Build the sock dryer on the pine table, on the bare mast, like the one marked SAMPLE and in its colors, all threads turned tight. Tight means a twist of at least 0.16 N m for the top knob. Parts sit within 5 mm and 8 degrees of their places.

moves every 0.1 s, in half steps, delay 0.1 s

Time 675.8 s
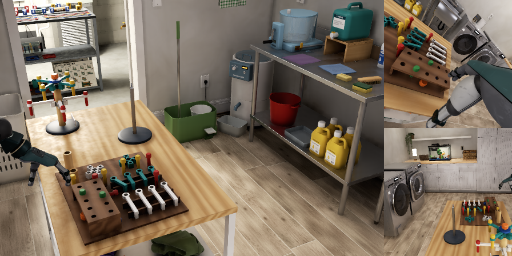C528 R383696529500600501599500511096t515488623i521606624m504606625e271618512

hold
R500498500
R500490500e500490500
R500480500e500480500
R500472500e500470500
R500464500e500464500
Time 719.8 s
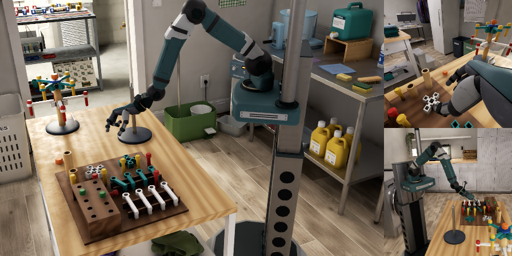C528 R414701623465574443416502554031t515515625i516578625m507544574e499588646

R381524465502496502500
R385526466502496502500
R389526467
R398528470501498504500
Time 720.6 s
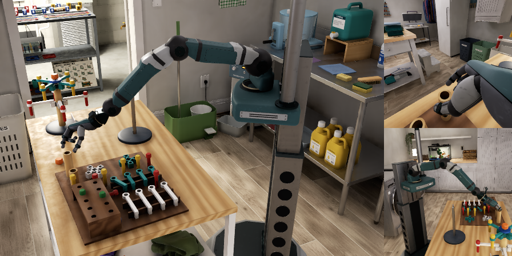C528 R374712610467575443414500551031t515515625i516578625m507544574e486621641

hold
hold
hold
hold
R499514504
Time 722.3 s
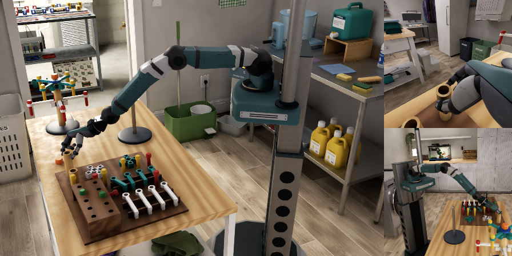C528 R374719611466575443414500551019t515523625i515571625m507544574e485627642

Rt500505500i500495500
Rt500503499i500497499
Rt500508498i501493498m500500498
Rt501512497i502488497m500500497
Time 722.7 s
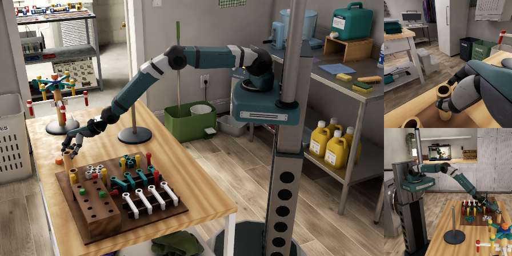C528 R374719611466575443414500551017t515524624i515569625m507544574e485627642

Rm500500497
Rt501512497m500500497
Rm500500497
Rm500500497
hold
R500496500i501488497m500500497
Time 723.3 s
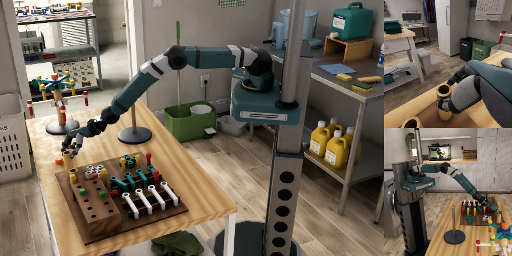C528 R374719611466575443414500551016t515525624i515569625m507544568e485627642

R500476500
R503452504m500500497
R516436526500504500500
R532430549500508500500m500501498
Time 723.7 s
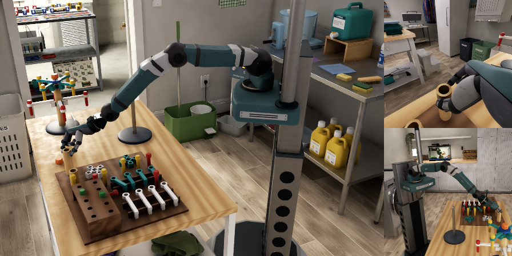C528 R374713612466575443414499551016t515525624i515569625m507544565e486618643

R546428573500510500500
R557430588500512500500
R562432593500514498500
R560432596500514498500
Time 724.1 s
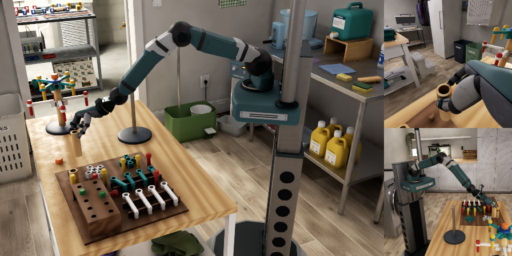C528 R384698628461574445418499558016t515525624i515569625m507545563e493597650

R560432596500514500500
R560432596500514500500
R562430595500516498500
R563430597502516498500
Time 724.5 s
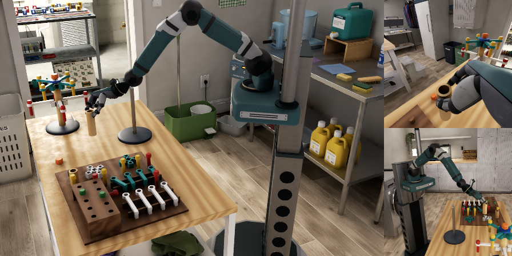C528 R396684648455574450425499566016t515525624i515569625m507545563e504580658

R561432597502516498500
R561432597500518500500
R561432597500518500500
R561432597500518500500
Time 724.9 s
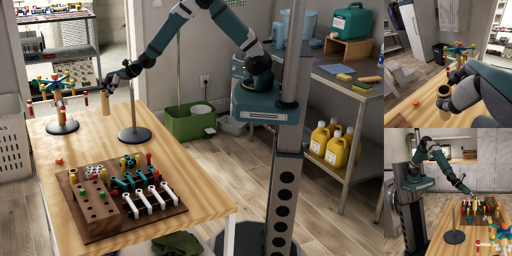C528 R409669668449574456434500575016t515525624i515569625m507545563e519567664

R560434596500520498500
R558434594500520498500
R558438594502520500500
R555446588502518500500
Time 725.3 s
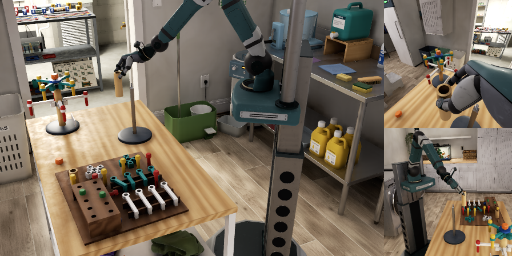C528 R421656687444574463445500583016t515525624i515569625m507545563e534559667

R546466573500516498500
R533484555500512498500
R518496534
hold
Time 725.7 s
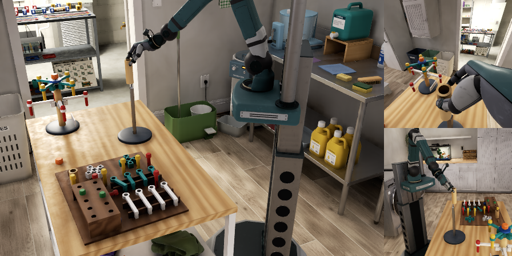C528 R430649700441574469454500589016t515525624i515569625m507545563e540557668

R501498504500500500500
hold
hold
R500500502
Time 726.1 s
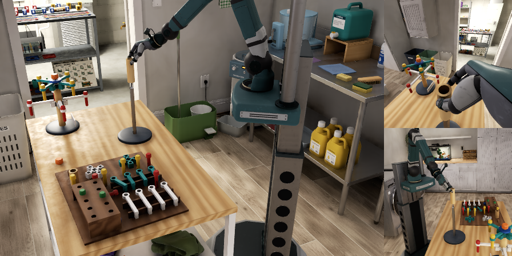C528 R430649701441575469454500589016t515525624i515569625m507545563e540557668

R500500502500500500500
R500500502
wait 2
R500514500502500500500
R498530500502498502500
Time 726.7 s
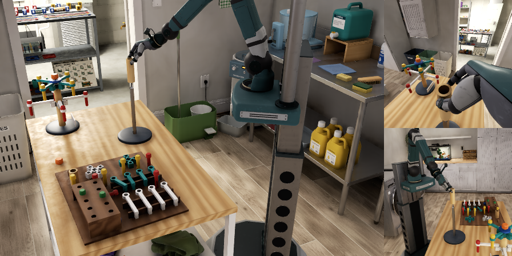C528 R430650701441575470454499589016t515525624i515569625m507545563e540557669

R498536500
R498536500
R500530500
R502528500t500511497m500500499
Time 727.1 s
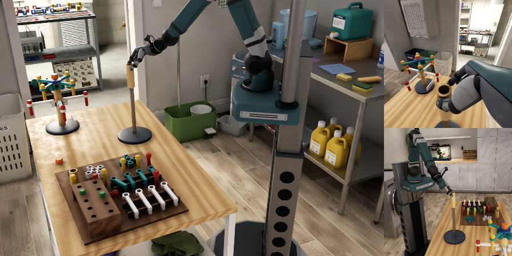C528 R430657701440575470453498588016t515525624i515569625m507545563e535559670

R502532500
R500540500
R500552500
R500564500
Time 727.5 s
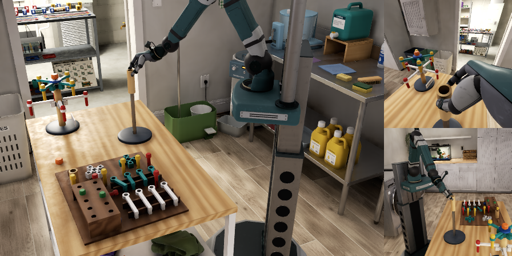C528 R430666701441575470453498588017t515525624i515568625m507545562e530562672

R500574502
R500576502
R500576500
R500576500
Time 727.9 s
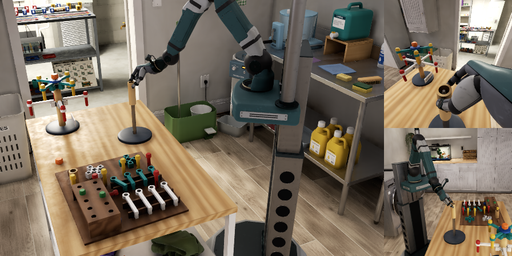C528 R430681701441575470453498588017t515525624i515568625m507545562e519569677

R500576500
R502576502
R502576502
R500576502
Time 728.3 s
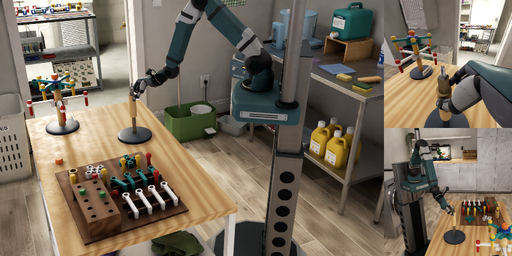C528 R430698701441575470453498588017t515525624i515568625m507545562e509580681

R500576500
R500576500
R502568502
R502558502
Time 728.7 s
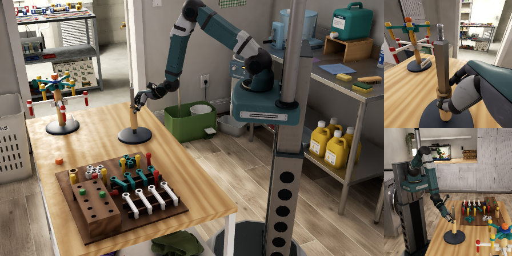C528 R430713701441575470453498588017t515525624i515568625m507545562e500592684

R502534502
hold
hold
hold
R500500500t500508498i502491498
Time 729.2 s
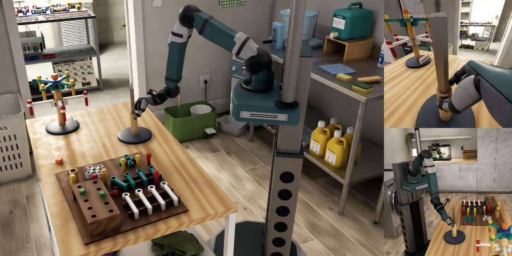C528 R430718701440575470453498588017t515525624i515568625m507545562e498596685

Rt500503500i501497500
R500500500t500499500i500501500
Rt500497500i499503500
Rt500495500i499505500
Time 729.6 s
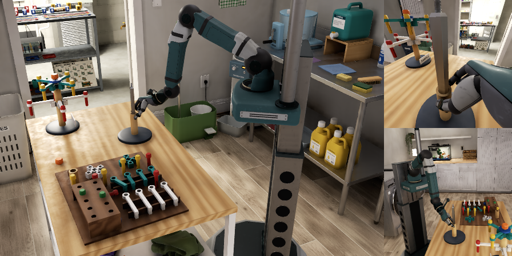C528 R430718701440575470453498588019t515523624i515570625m507545562e498596685

Rt500492500i500508500m500499505
Rm500499506
Rt500496500m500500506
Rm500500506
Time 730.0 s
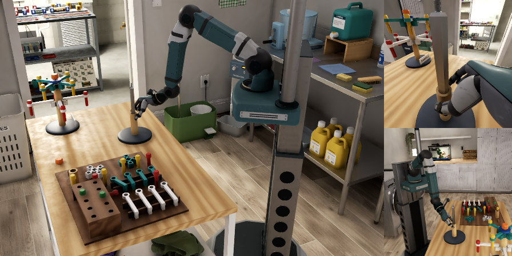C528 R430718701440575470453498588030t515516624i515578625m507544568e498596685

Rm500500505
Rm499500504
hold
Rm500500501
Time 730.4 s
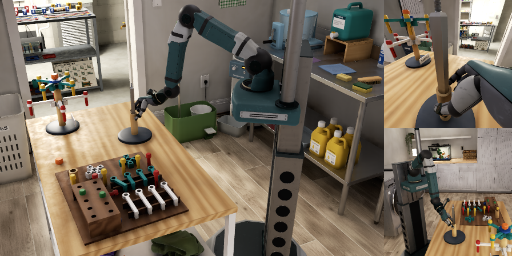C528 R430718701440575470453498588031t515515624i515578625m506544574e498596685

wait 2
R515482508500502500500
R531464513500504500500t500505500i500495500
R543452505500504500500
R548456486498502502500t500505500i500495500
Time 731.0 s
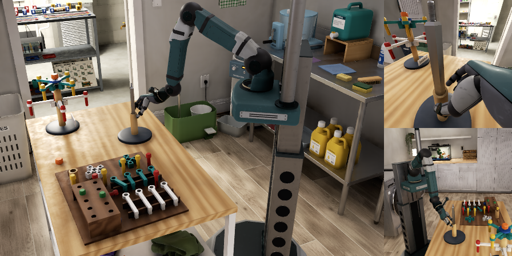C528 R434713703440575471455498589028t515517624i515576625m506544574e502590685

R545478450497496507500t500501500i500499500
R537502415497490509500t501504499i501495499m500500499
R531520394495484509500t500502500i500498500m500500501
R526524384493482509500t500503500i500496500m500499500
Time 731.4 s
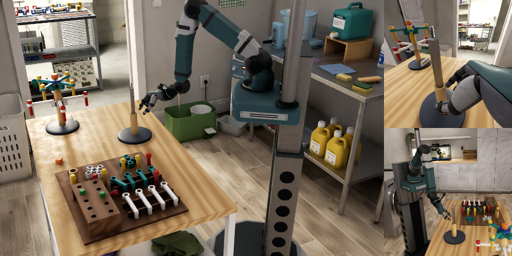C528 R443709691438571468452498588021t515522624i515571625m506544574e501588679

R521526381494480511500t500498500i500501500m500500501
R513528378492478511500t500499500i500501500
R496530379491478510500
R478530380489478510500
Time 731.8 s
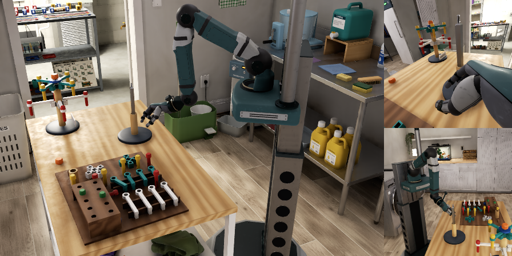C528 R447715666438565456440498580021t515521624i515571625m506544574e493597667

R457530385489478510500
R438528393489480510500
R422528405489484510500
R411526417489488508500
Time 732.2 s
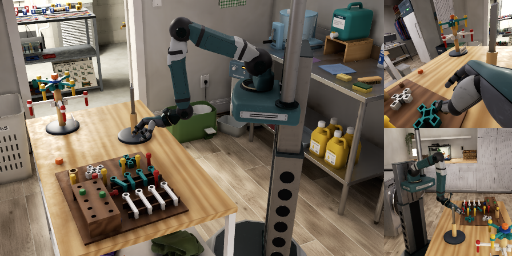C528 R436721643441557443429498571021t515521624i515572625m506544575e488607653

R405526426489490508500
R402526433491492508500
R407528440491494506500
R414528447493496505500
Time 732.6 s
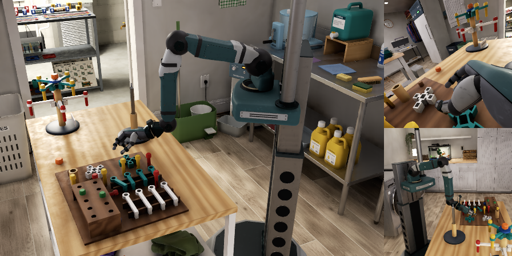C528 R417726627443549435425499566021t515521624i515572625m506544575e486618645

R433528460495496505500
R453528473496498503500
R474518490
hold
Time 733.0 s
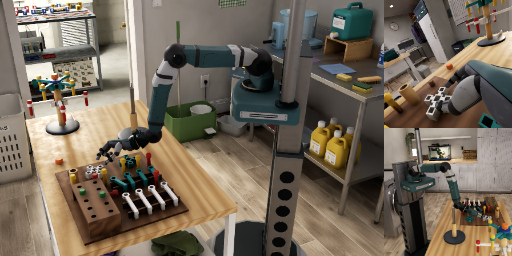C528 R405732619443545431423500564021t515521624i515572625m506544575e484628642

hold
hold
R499514504
R499530504
